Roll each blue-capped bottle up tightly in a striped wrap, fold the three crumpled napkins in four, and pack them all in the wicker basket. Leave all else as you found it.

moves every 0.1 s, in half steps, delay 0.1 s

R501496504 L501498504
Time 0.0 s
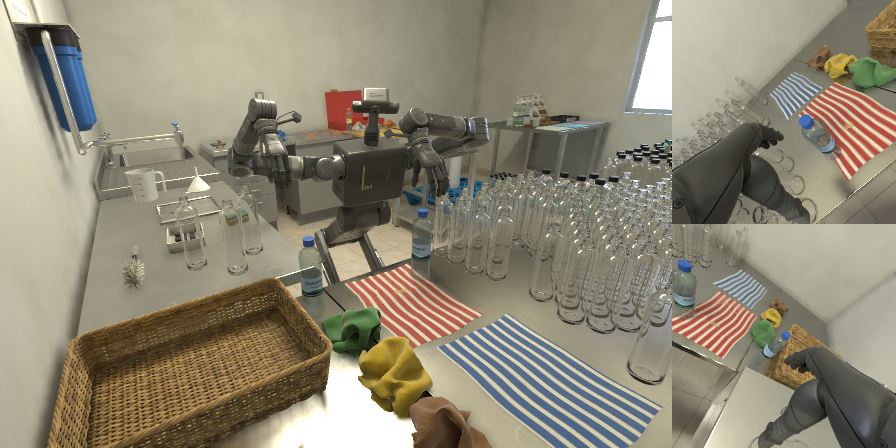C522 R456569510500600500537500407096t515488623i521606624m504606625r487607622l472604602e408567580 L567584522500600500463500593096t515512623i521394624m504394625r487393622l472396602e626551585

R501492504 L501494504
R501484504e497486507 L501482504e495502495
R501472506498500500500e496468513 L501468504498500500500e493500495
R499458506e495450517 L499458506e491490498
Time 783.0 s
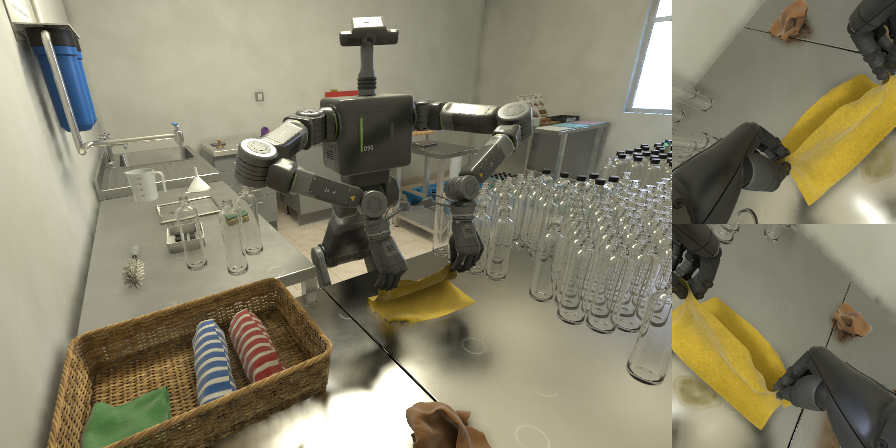C522 R530628454488595529551531420000t513546625i522549625m501551627r487547622l472549610e449545465 L579628473489595529483469594000t515451621i522445626m504446624r488451622l473449609e634536529

R509526476509502502500e527508492 L512526477507498505500
R510526478507502503500e529506492 L512528477507498505500
R510528480507502503500 L510530480507498503500
R509532482507502503500 L509530482507498503500
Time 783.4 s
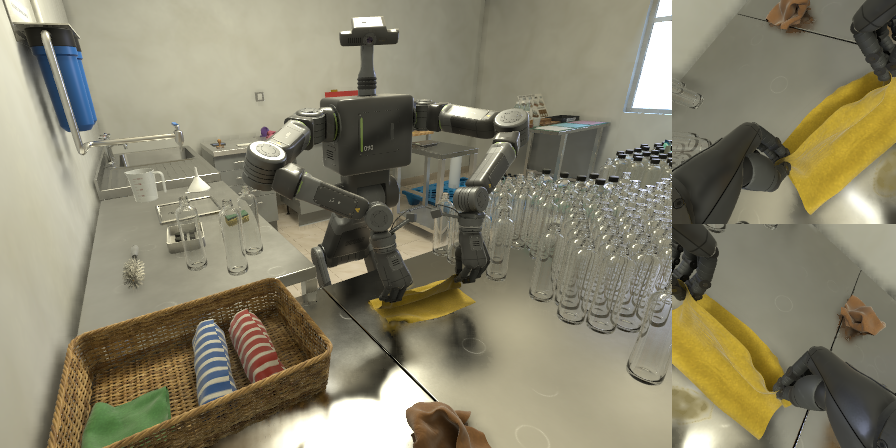C522 R532634449487593535549537421000t513546625i522549625m501551627r487547622l472549610e454547463 L581634468486593535483463591000t515451621i522445626m504446624r488451622l473449609e631541526

R507530482507502503500 L507530486507498503500
R505526487506502501500 L507526486505498503500
R504520491 L504520491
R503514495502500500500 L503514495502498502500
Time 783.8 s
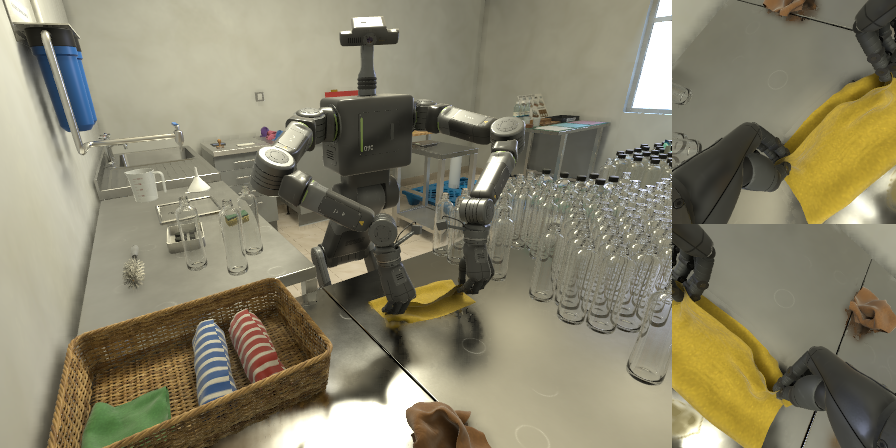C522 R534640446486591540548541423000t513546625i522549625m501551627r487547622l472549610e459550463 L583640465483591539483459589000t515451621i522445626m504446624r488451622l473449609e628546525

R502506498 L502506500
L502502502500500500500
L500498502
hold
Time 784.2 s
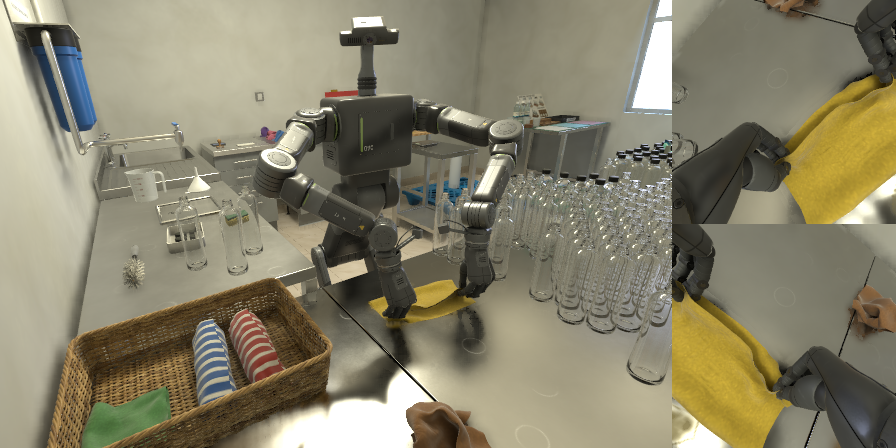C522 R534641445486590540548542423000t513546625i522549625m501551627r487547622l472549610e460551463 L583641465483590539482458589000t515451621i522445626m504446624r488451622l473449609e627548524

hold
hold
L500498502
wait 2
R502500500t506530486i497485493m504489494l500501500 L502500498t503483491i497517493
R501502496t504518493i498490496m503492496r500501500 L503502495t501494497i498509496m500502499r500496500l499496500
R504502487t502498499i499501499m502501498r500507500l500506500 L508502490t501512503i500496500m500494501r500494499l498490500
R504500481t501497500i499500500m500498498r500503500l500503500 L511500485t501513503i500498499m500496501r500493500l500495500
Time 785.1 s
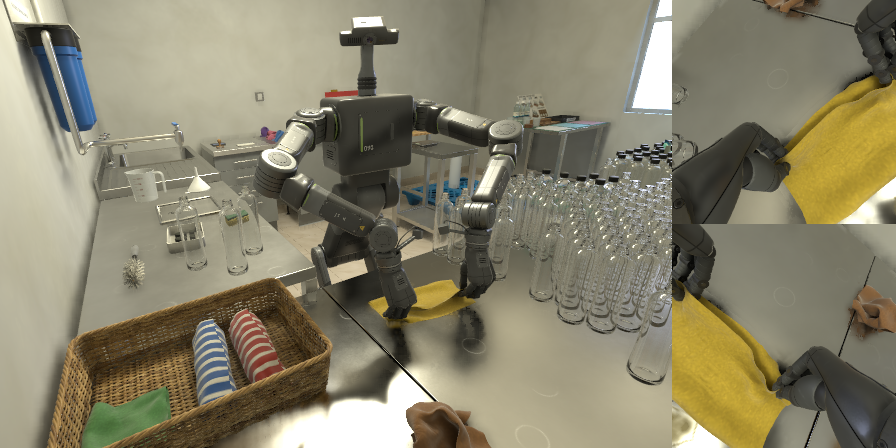C522 R534642445486591540548542423000t514546625i523550626m504552627r487547622l472550609e460552463 L583642464483590539483458589000t514451621i521445626m504446624r488450622l472448609e626549524

R506496478t502492500i499508501m501503498r500506500l500507500 L514496481t500520503i499493499m500490501r500492500l501491500
R505492476t503495499i498502499m501500498r500502500l500502500 L514492481t500510502i500497500m500496501l501496500e493498495
R503488477t502491499i498506498m501506499r500507500l500507500 L516488480498500500500t500508500i500493500m500494500r500492500l501493500e495494495
R503484477498500498500t500499500i499501498m500501500r500502500l500501500 L514484481496500499500t500502500i500497500m500498500r500495500l500496500
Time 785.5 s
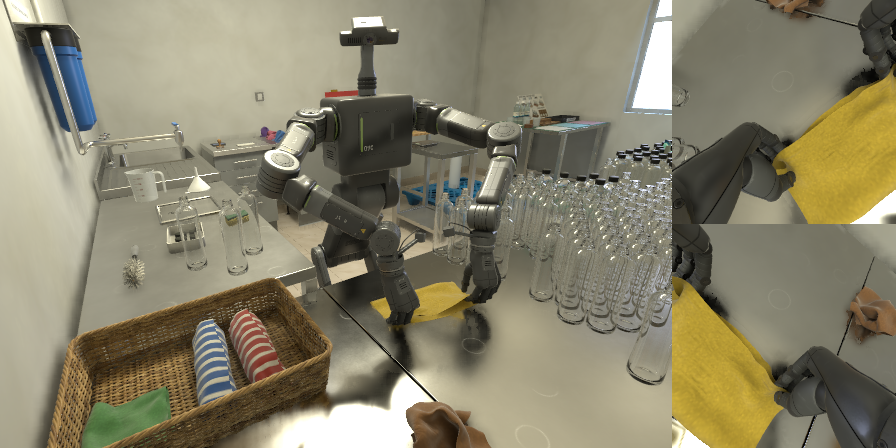C522 R535642440486590540548542423000t515539624i521554627m504554625r487554622l472556609e462552463 L586642460483590539483458589015t515468624i521439625m504438625r488441621l472438609e625549523

R504480481496502499500t500496500i500506500m500505500r500506500l500506500 L513480483496500499500t500506500i500494500m500494500r500492500l500493500
R503476483493502497500t499497500i501504500m500505500r500505500l500505500 L510476488494500499500t500502500i500498500m500497500r500497500l500497500
R502472487493500497500t500491500i501510500m500510500r500508500l500509500 L510474490493498497500t500504500i500496500m500496500r500496500l500496500
R502472489491500498500t500497500i500503500m500503500r500503500l500503500e495480497 L509472492493498497500i500498500
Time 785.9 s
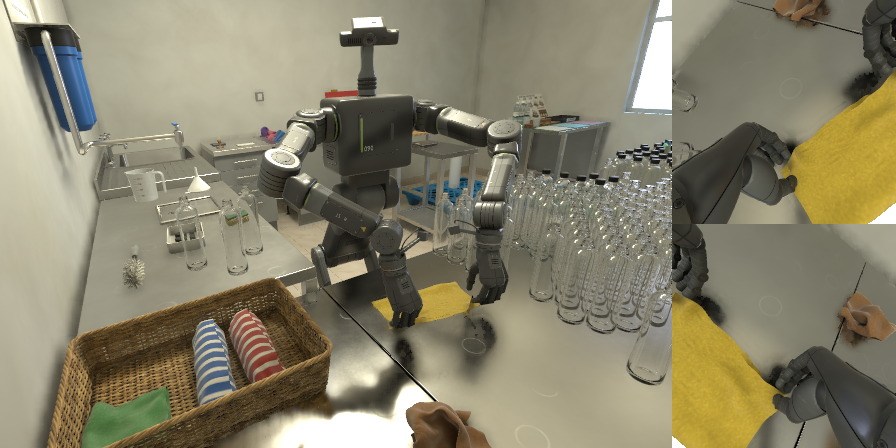C522 R535639435488591538548539422010t515534624i521559625m504559625r487560622l473562610e462551462 L588638456483591537482460590025t515473624i521433625m504433625r488433621l473431610e625548523

R502470491491500498500t500494500i500506500m500505500r500506500l500506500 L509472494493500497500i500498500m500498500r500498500l500497500
R500470492491500498500t500497500i500503500r500504500l500503500 L507472496493500497500t500502500i500499500m500498500r500498500
R499470496493500497500t500494500i500506500m500506500r500506500l500506500 L505470497491500498500i500499500m500499500
R499470496493502497500 L504468499491498496500
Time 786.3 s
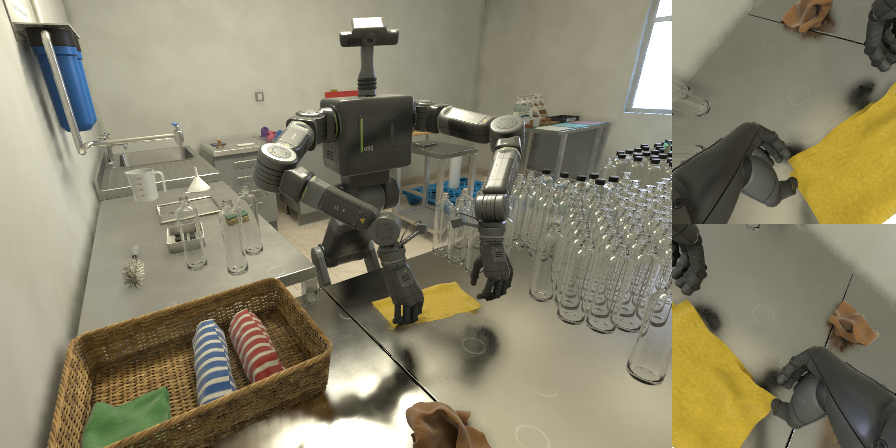C522 R536633433489594533549534420024t515528624i521566625m504566625r487567622l473569610e461547462 L590633454485593532481465592029t515475624i521431625m504431625r488430621l473428610e627544524

R498470500493502497500 L505468503493498497500
R496468503493500497500 L505468503493500497500
R496468503493500497500 L503470505493500497500e507474503
R496468501493500497500 L503468505493500497500
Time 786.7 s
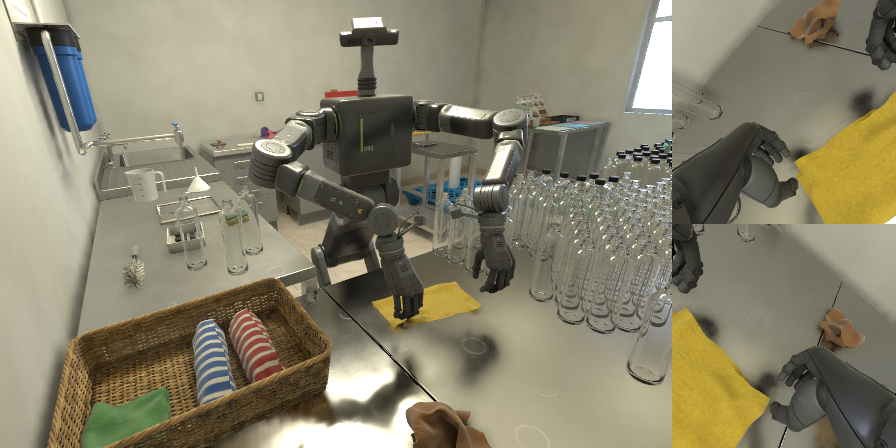C522 R535628432492595529549529418031t515524624i521570625m504570625r487570622l473573610e457545462 L591628454487595527480470593031t515476624i521430625m504430625r488429621l473428610e630540525

R498468502494500499500 L503470505493500497500
R497470505494500499500 L503470505493500497500
R499468504493500497500 L501470506493500497500
R496468503493502497500 L503468505494500499500
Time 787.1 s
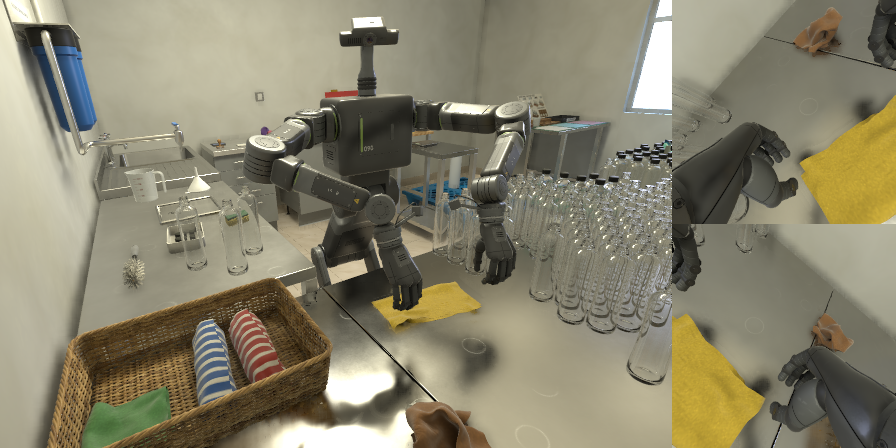C522 R535622432493597525549525417031t515524624i521570625m504570625r487570622l473573610e454542463 L591622454489597523479475595031t515476624i521430625m504430625r488429621l473428610e632535526

R497468505493500497500 L502470508494500499500
R497470505493500497500 L502470508495498497500
R497472505 L500470508495500497500
R497474505496500499500 L501474506496500499500
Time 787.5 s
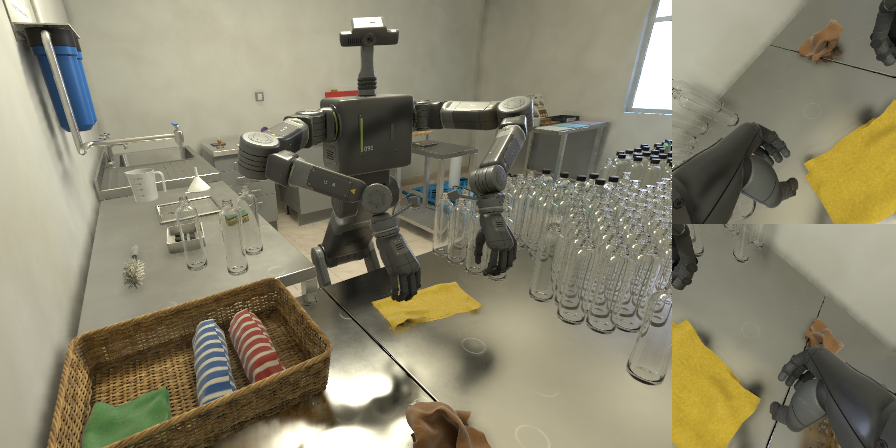C522 R534616432495598520549520415031t515524624i521570625m504570625r487570622l473573610e451540464 L592616455490598519478480596031t515476624i521430625m504430625r488429621l473428610e634531528

R497480507e494486501 L503480505
R499484506498500498500 L501486504498500500500
L501490504
hold
